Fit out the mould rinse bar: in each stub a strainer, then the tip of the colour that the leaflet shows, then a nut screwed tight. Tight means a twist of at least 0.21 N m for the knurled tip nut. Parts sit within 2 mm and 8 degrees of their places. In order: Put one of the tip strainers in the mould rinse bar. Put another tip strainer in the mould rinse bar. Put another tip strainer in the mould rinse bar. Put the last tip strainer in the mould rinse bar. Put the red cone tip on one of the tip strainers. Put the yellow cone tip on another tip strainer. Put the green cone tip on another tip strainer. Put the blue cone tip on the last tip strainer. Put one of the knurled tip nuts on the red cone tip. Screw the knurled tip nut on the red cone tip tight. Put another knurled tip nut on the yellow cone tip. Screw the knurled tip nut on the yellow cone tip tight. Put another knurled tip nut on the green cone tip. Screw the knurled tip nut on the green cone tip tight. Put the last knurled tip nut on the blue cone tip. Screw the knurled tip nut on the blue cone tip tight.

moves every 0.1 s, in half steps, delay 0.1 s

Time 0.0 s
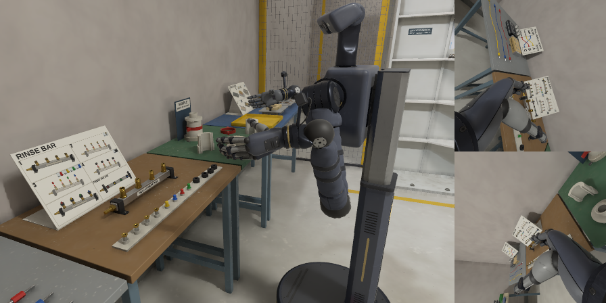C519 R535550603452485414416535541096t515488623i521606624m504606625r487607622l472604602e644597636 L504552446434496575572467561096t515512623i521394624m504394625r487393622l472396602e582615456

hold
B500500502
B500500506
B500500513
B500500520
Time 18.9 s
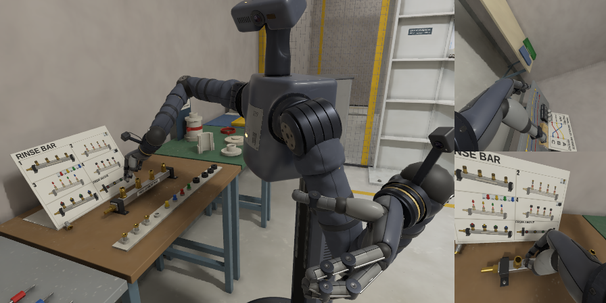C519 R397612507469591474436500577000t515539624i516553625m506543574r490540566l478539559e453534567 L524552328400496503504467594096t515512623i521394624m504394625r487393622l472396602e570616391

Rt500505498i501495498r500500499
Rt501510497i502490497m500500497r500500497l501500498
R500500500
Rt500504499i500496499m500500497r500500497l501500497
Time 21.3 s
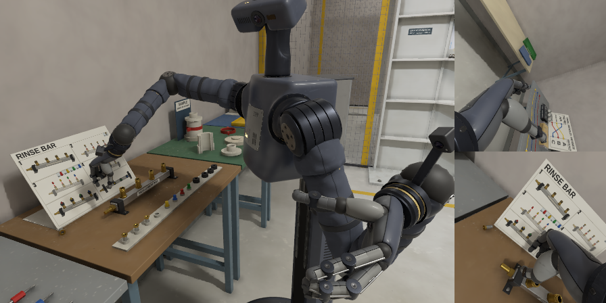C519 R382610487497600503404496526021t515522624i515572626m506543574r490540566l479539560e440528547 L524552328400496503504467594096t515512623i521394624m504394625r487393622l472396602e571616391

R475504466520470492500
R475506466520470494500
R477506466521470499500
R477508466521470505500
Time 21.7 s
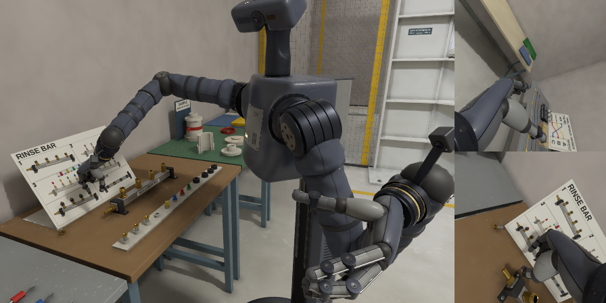C519 R376611481500598518400499504020t515522624i515572626m506543574r490540566l479539560e436527537 L524552328400496503504467594096t515512623i521394624m504394625r487393622l472396602e571616391

R477508466523470509500e488520464
R479510466521470509500e489522467
R478514468521470509500e492514465
R478514468521470509500
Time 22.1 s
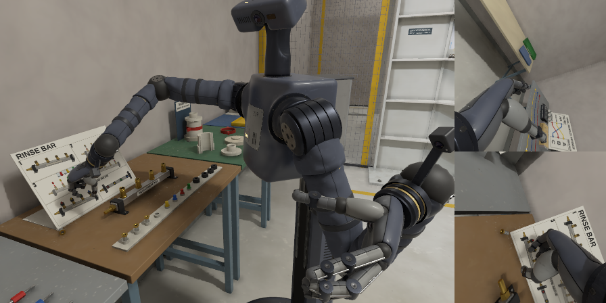C519 R371613474489594532402495481020t515522624i515572626m506543574r490540566l479539560e433530528 L524552328400496503504467594096t515512623i521394624m504394625r487393622l472396602e570616391

R479514466521470509500
R479512466521470509500
R480514469521472509500
R480516469521472507500
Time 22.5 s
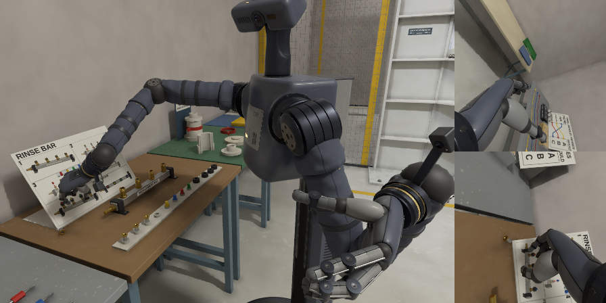C519 R366616467475587542409494460020t515522624i515572626m506543574r490540566l479539560e432532520 L525552328400496503504467594096t515512623i521394624m504394625r487393622l472396602e570616391

R480516469521470507500
R480516469521470509500e498522473
R483518474521470509500e498532483
R485524478517474506500e497530485
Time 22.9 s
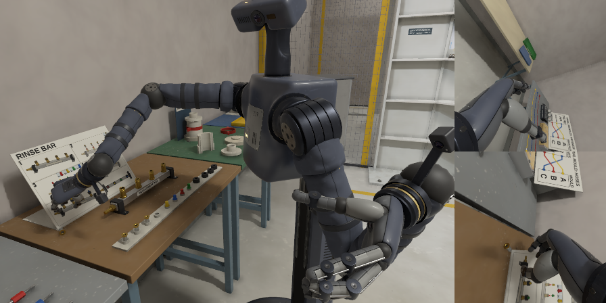C519 R361619461461578549420497440020t515522624i515572626m506543574r490540566l479539560e431535512 L525552327400496503504467594096t515512623i521394624m504394625r487393622l472396602e570616391

R485532478511482505500
R484538480505492503500
R488540483
R492536490
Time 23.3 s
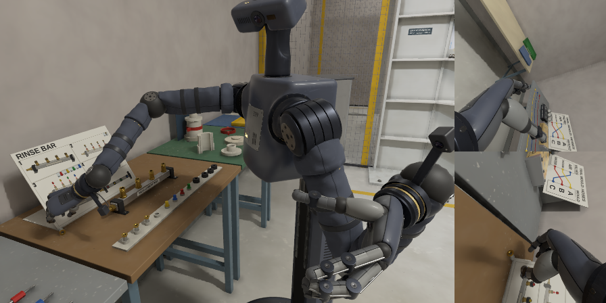C519 R358626457454573550427500432020t515522624i515572626m506543574r490540566l479539560e431542507 L524552328400496503504466594096t515512623i521394624m504394625r487393622l472396602e571616391

R497524495
R498510500
R500502500
hold
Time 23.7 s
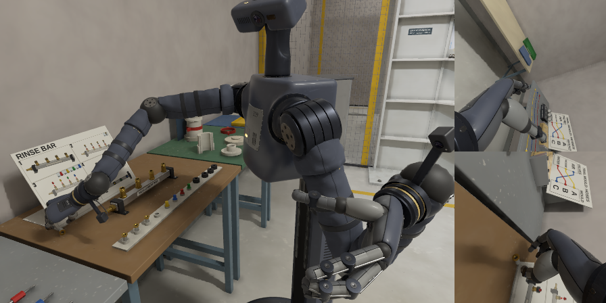C519 R357630456454573550427500432020t515522624i515572626m506543574r490540566l479539560e432547504 L524552328400496503504467594096t515512623i521394624m504394625r487393622l472396602e571616391

hold
R500500500
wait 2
R492508506
R486518515500498500500
R486526515
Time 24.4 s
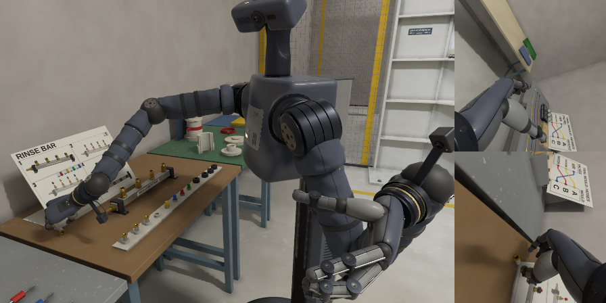C519 R356631457453573550427500432020t515522624i515572626m506543574r490540566l479539560e432547504 L525552328400496503504467594096t515512623i521394624m504394625r487393622l472396602e571616391

R491528510e503530503
R497528503e505534503
R500526502e504532499
R500516500e503518497
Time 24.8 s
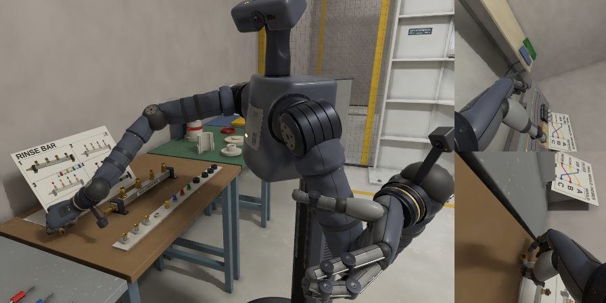C519 R354637458453573550427500431020t515522624i515572626m506543574r490540566l479539560e432553504 L524552328400496503504467594096t515512623i521394624m504394625r487393622l472396602e571616391

Re500508498
hold
hold
Rt500504500i500495500
Rt500505500i500494500
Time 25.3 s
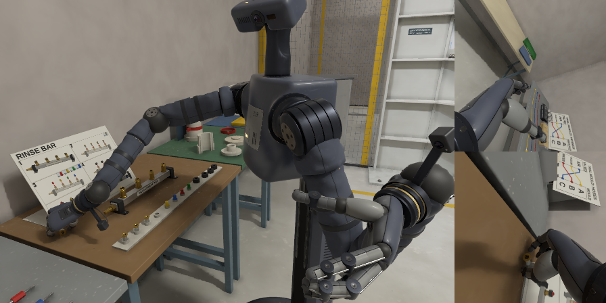C519 R354639458453573549427500431020t515522624i515572626m506543574r490540566l479539560e433555504 L524552328400496503504467594096t515512623i521394624m504394625r487393622l472396602e570616391

Ri500494500
Rt500504500i500494500
Rt500504500i500494500
Rt500504500i501493500
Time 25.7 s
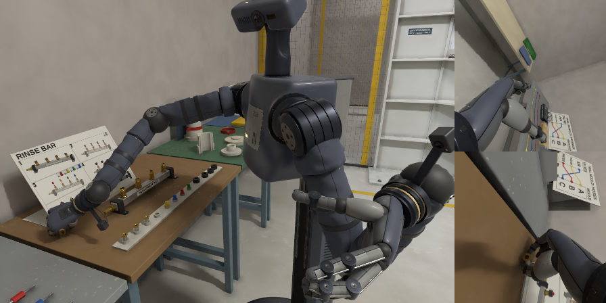C519 R354639458453573549427500431012t515527624i515565626m506543574r490540566l479539560e433555504 L524552328400496503504467594096t515512623i521394624m504394625r487393622l472396602e570616391

Rt500504500i501493500
Rt500504500i501493500
Rt500504500i501493499
Rt500503499i500495498
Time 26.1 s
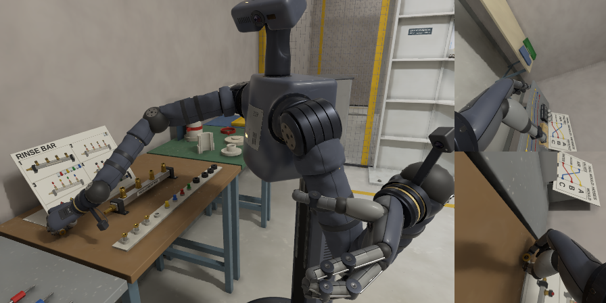C519 R354638458453573549427500431004t515532625i516558627m506543574r490540566l479539560e433555504 L524552328400496503504467594096t515512623i521394624m504394625r487393622l472396602e570616391

Rt501508498i501492497m500500498r500500498l500501498
Rt501512496i502488495m500500497r500500497l501500497
Rt501512496m500500497r500500497l501500497
Rt501513496i502487495m500500497r500500497l501500497
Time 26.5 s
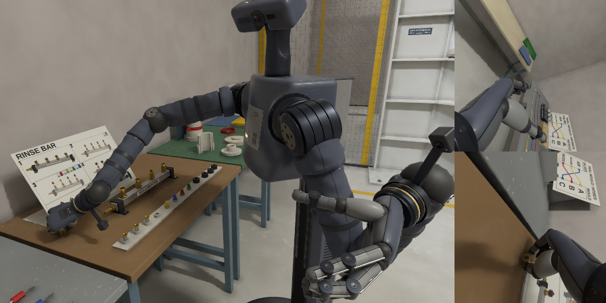C519 R354639458453573549427500431002t515532624i516556626m506543572r490540564l479539558e433555504 L524552328400496503504467594096t515512623i521394624m504394625r487393622l472396602e570616391

Rt501509498i502491498m500500497r500500497
Rt501505499i501494499m500500497r500500497l500500498
Rt501506499i501493498m500500497l500501498
Rm500501498r500501498
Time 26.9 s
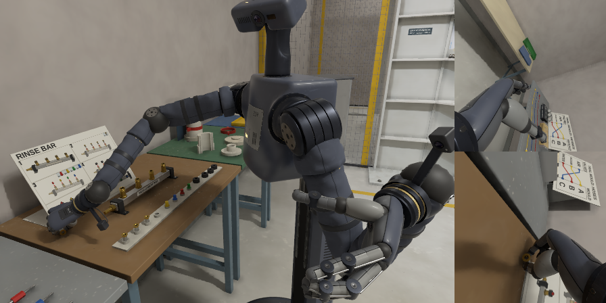C519 R354638458453573549427500431003t515532624i516556626m506543568r490540561l479539555e433555504 L524552328400496503504467594096t515512623i521394624m504394625r487393622l472396602e570616391

hold
hold
hold
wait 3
R500498502
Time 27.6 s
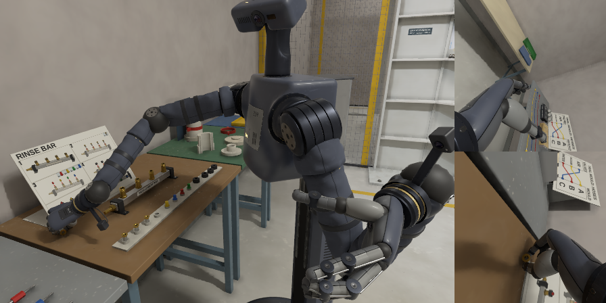C519 R354638458453573549427500431003t515532625i516556626m506544566r490541559l479540553e433555504 L524552328400496503504467594096t515512623i521394624m504394625r487393622l472396602e570616391

R500494502
R500478500
R500462500
R500448502
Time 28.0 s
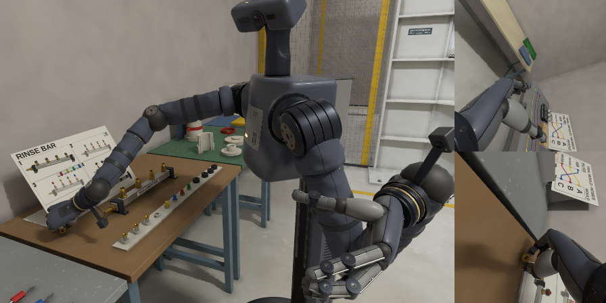C519 R354635458453573549427500431003t515532625i516556626m506544566r490541559l479540553e433554505 L524552328400496503504467594096t515512623i521394624m504394625r487393622l472396602e570616391

R500440500
R500438500
R500436502
R500438500
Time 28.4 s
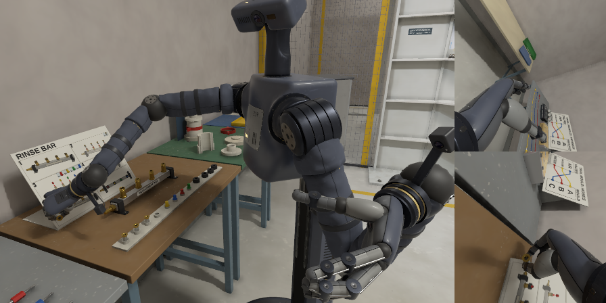C519 R354623459453573549427500431003t515532625i516556626m506544566r490541559l479540553e431545509 L524552328400496503504467594096t515512623i521394624m504394625r487393622l472396602e570616391

R502440502
R508452510493506494500
R514468522486510491500
R519484535478514487500
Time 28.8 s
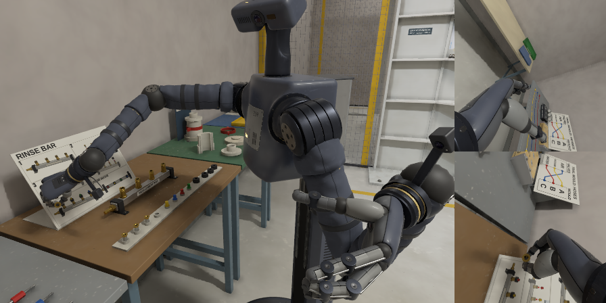C519 R355612460456576548426499433003t515532625i516556626m506544566r490541559l479540553e431537513 L525552327400496503504466594096t515512623i521394624m504394625r487393622l472396602e570616391

R525494543475516484500
R527496545471518483500
R529498546471518481500
R529498546471518481500
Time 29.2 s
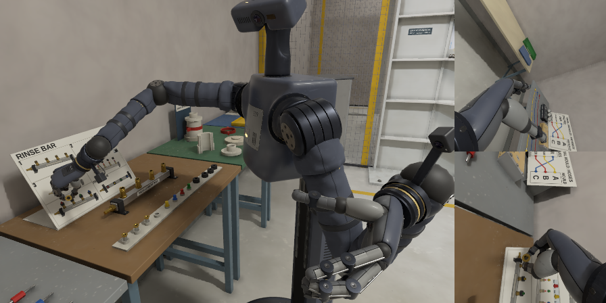C519 R361611468470588536418496443003t515532625i516556626m506544566r490541559l479540553e432534526 L524552328400496503505467594096t515512623i521394624m504394625r487393622l472396602e570616391

R527498545471518481500
R527498545471518481500
R529498546471518481500
R529498546471518483500
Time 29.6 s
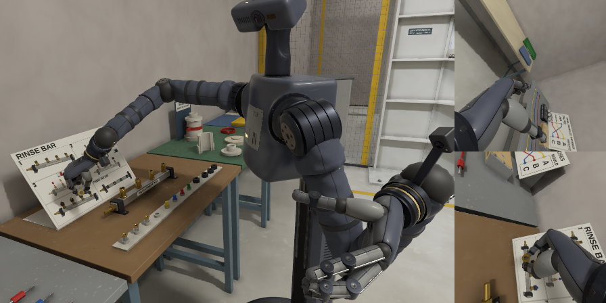C519 R368611477486597520411497455003t515532625i516556626m506544566r490541559l479540553e436534540 L524552328400496503505467594096t515512623i521394624m504394625r487393622l472396602e570616391

R528500547471518483500
R530500548471518485500
R530500548468518489500
R530502548467518492500
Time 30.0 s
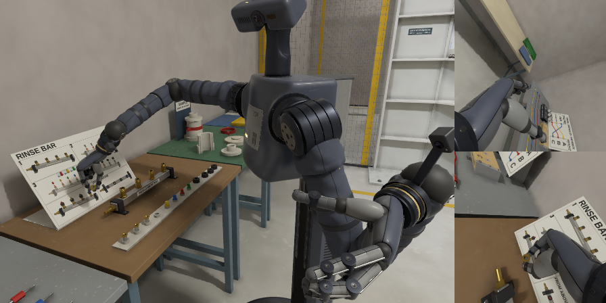C519 R374610486498600499405498468003t515532625i516556626m506544566r490541559l479540553e443535554 L524552328400496503505467594096t515512623i521394624m504394625r487393622l472396602e570616391

R530502548466518494500
R531502546466518494500
R532502546466518494500
R532500546466518494500
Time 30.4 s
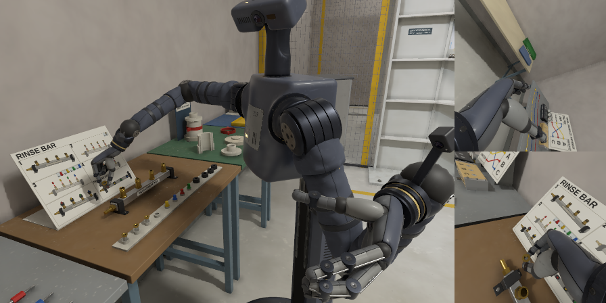C519 R381611495501597474402496482003t515532625i516556626m506544566r490541559l479540553e453538568 L524552328400496503505467594096t515512623i521394624m504394625r487393622l472396602e570616391

R532502548468518495500i501494498
R532502546468518495500
R531504546466518494500
R529504542466516496500
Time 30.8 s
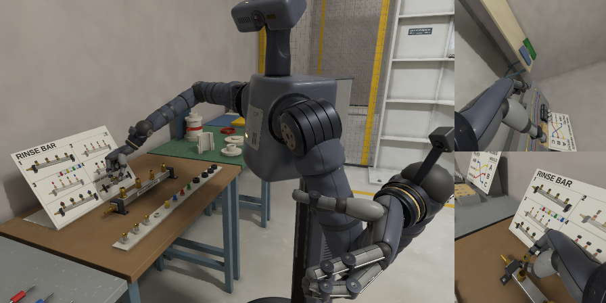C519 R388611504499588452400497496003t515532625i516556626m506544566r490541559l479540553e466541579 L524552328400496503505467594096t515512623i521394624m504394625r487393622l472396602e570616391

R526506539470516497500
R520508527480510497500
R513510515488506497500
R506510508
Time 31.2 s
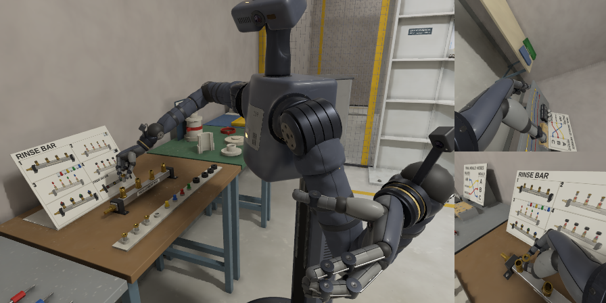C519 R392611511496577437400499506003t515532625i516556626m506544567r490541559l479540553e476542585 L525552328400496503505467594096t515512623i521394624m504394625r487393622l472396602e570616391

hold
R502502502498500500500
hold
R500500500500500500500
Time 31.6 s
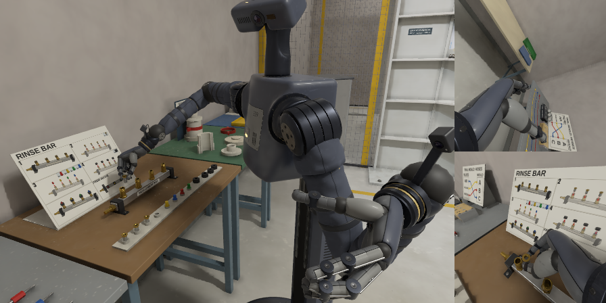C519 R393613512495576435400500507003t515532625i516556626m506544567r490541559l479540553e477542585 L524552328400496503504467594096t515512623i521394624m504394625r487393622l472396602e570616391

hold
hold
hold
R499500485
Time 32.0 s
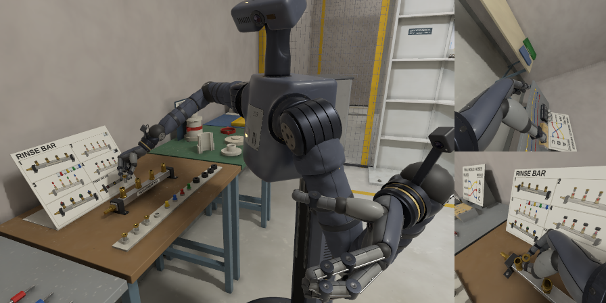C519 R393613512495576435400500507003t515532625i516556626m506544567r490541559l479540553e477542585 L524552328400496503504467594096t515512623i521394624m504394625r487393622l472396602e570616391

R496502472498500500500
R493504466496500501500
R493506468
R495506478498500500500
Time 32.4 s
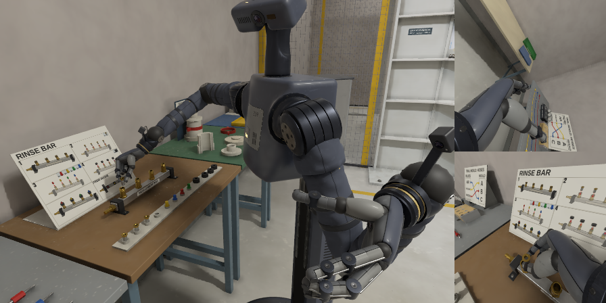C519 R392613506495575434400500507003t515532625i516556626m506544567r490541559l479540553e474544584 L524552328400496503504467594096t515512623i521394624m504394625r487393622l472396602e570616391

R499508487498500500500
R499510496
R500512500
R500512500
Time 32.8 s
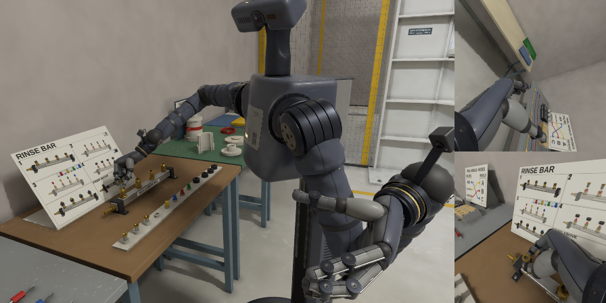C519 R392615504495574433400500507003t515532625i516556626m506544567r490541559l479540553e472546582 L525552328400496503504467594096t515512623i521394624m504394625r487393622l472396602e570616391

R500516500t501508497
R500514500t501507498
R500510500
hold
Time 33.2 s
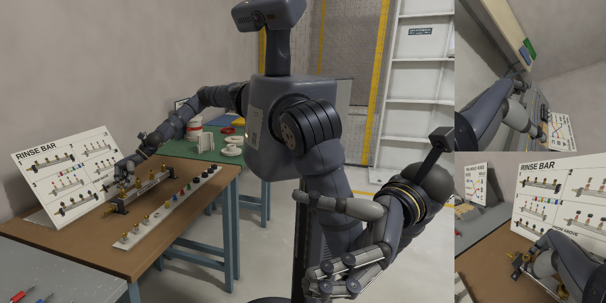C519 R392618504496574433400500507003t515532624i516556626m506544567r490541559l479540553e472547582 L524552328400496503504467594096t515512623i521394624m504394625r487393622l472396602e570616391

R500502500
hold
hold
R500504500t500504499i500497499
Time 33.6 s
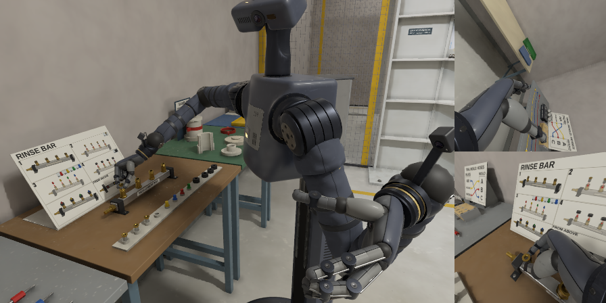C519 R392618504495574433400500507003t516532624i516556626m506544567r490541559l479540553e472547582 L525552328400496503504467594096t515512623i521394624m504394625r487393622l472396602e570616391

R498508500t499500500i500500501
Rt500498500i500501500
R500504500t500497500i500502500
R500488500t499496500i499504499
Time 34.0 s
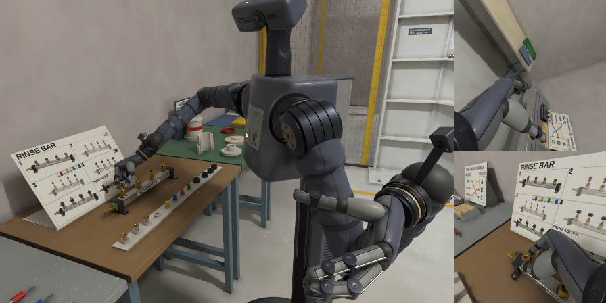C519 R392618504495574433400500507006t517530624i516557626m506544567r490541559l479540553e471548582 L525552328400496503505467594096t515512623i521394624m504394625r487393622l472396602e570616391

R503470497t499492500i499512499m500500502r500500502l500500502
R517460481504506499500t499485500i499519499r500500503l500499504
R534464467507514497500t499488500m500501503r500500504
R542480458511524496500t500495500i500508500m500500502l500499503
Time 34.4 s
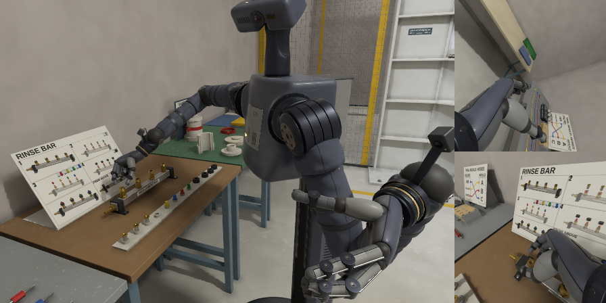C519 R394613501494576435400501510025t515518625i515572625m506544568r490541562l479540556e473546583 L524552328400496503504467594096t515512623i521394624m504394625r487393622l472396602e570616391

R546496453515530495500t500501500m500499505r500500502e478508487
R549508446516532493500r500500502l500500502
R552512442516534493500
R557518441518534494500m500500501r500500502
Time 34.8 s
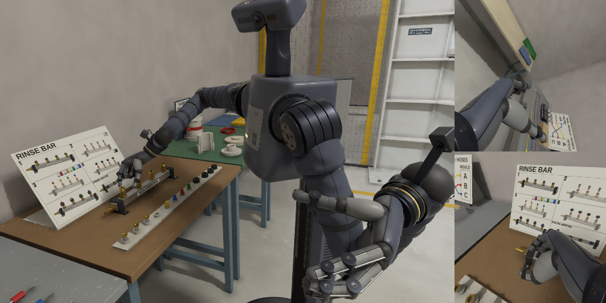C519 R404612492484582445405502531028t515517625i515577625m506544573r490541565l478539559e470548581 L525552328400496503504467594096t515512623i521394624m504394625r487393622l472396602e571616391

R555520441518534494500
R552522442518534494500
R549526446516532493500
R551536446512522494500
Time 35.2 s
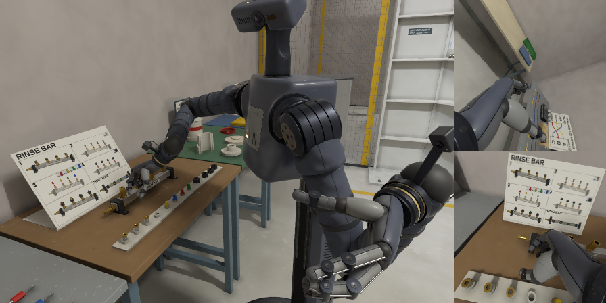C519 R415617480475589461416501554028t515517625i515577625m506544574r490541566l478539559e455558567 L525552328400496503504467594096t515512623i521394624m504394625r487393622l472396602e571616391

R551544446509512496500
R542542458
R527534473e488522462
R513520489e492504482
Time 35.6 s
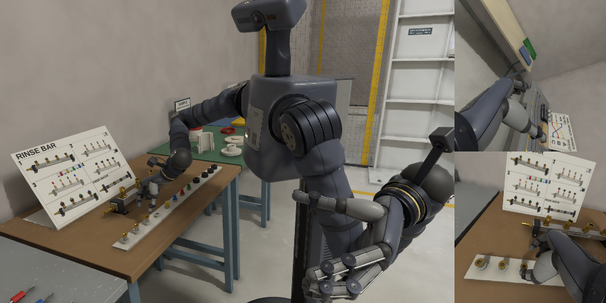C519 R424625471474591467421499561028t515517625i515577625m506544574r490541566l478539559e447569550 L524552327400496503504466594096t515512623i521394624m504394625r487393622l472396602e571616391

R505510495
hold
hold
hold
R502512500t500505500i500495500e495494495
